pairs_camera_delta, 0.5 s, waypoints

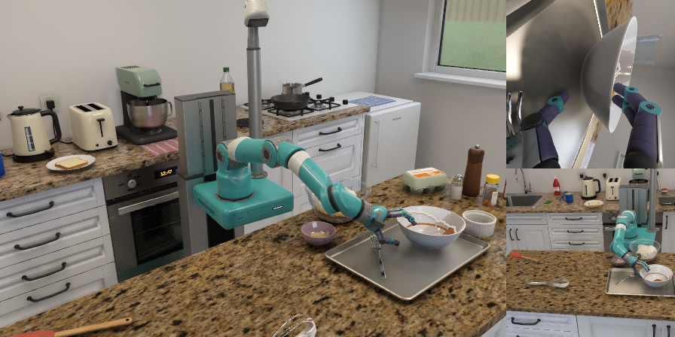R 414 174 1258, 87 42 24, 48 -84 -27, 59, tips 0 -37 122, 10 36 123, -10 36 123. Camera 1572, -3 -94 -35

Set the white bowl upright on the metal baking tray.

position x=-3 y=-5 z=-2 grip=+1 thumb thumb_x=+0 thumb_y=+0 thumb_z=+0 index index_x=+0 index_y=+0 index_z=+0 middle middle_x=+0 middle_y=+0 middle_z=+0
